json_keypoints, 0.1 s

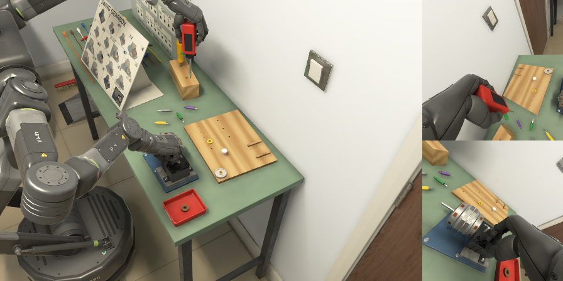R 347 -363 92, 9 -3 -100, 99 -5 9, 3, tips 15 36 124, 24 54 125, 6 54 125, -10 43 56, -22 41 51. L 543 -153 351, 0 0 -100, -79 62 0, 36, tips 15 -20 125, 21 -70 125, 4 -71 125, -13 -68 121, -27 -67 109. Base. Camera 47 -1082 992, 37 58 -72, 86 -51 3
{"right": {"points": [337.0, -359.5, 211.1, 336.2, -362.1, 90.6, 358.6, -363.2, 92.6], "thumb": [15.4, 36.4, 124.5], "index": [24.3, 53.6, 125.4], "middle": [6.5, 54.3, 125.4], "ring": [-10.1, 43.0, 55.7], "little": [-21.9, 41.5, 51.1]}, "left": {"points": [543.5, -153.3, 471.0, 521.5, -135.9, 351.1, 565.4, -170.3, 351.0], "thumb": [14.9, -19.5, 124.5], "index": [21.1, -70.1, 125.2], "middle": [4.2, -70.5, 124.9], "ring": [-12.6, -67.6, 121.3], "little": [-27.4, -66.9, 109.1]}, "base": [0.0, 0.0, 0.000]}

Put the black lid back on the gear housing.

{"right": {"points": [336.2, -359.3, 210.8, 336.7, -361.8, 90.4, 356.6, -362.8, 92.2], "thumb": [16.9, 46.8, 121.3], "index": [22.5, 47.0, 122.8], "middle": [5.5, 49.7, 123.7], "ring": [-10.2, 43.3, 55.5], "little": [-21.5, 41.5, 51.1]}, "left": {"points": [543.3, -153.4, 472.2, 527.1, -140.4, 352.2, 559.1, -165.4, 352.1], "thumb": [17.2, -58.4, 111.4], "index": [20.2, -48.5, 118.2], "middle": [4.6, -57.3, 119.9], "ring": [-12.0, -63.0, 120.1], "little": [-27.3, -66.8, 109.1]}, "base": [0.0, 0.1, 0.000]}
